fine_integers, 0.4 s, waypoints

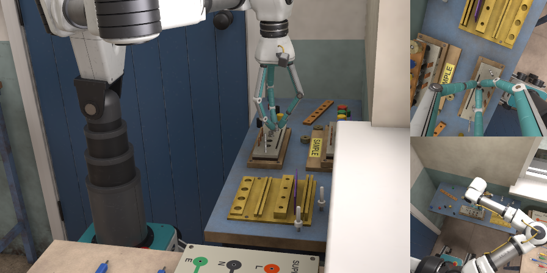R 512 -166 90, 1 0 -100, -99 16 -1, 8, tips 0 -10 200, 10 5 200, -9 5 201. Base. Camera 668 -1287 569, -25 88 -41, 97 25 -7
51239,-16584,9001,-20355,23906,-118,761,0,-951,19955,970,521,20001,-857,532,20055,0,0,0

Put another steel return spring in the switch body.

49213,-13400,5689,-22165,22261,-85,0,0,180,19542,-121,-88,19568,651,-561,19333,0,34,1
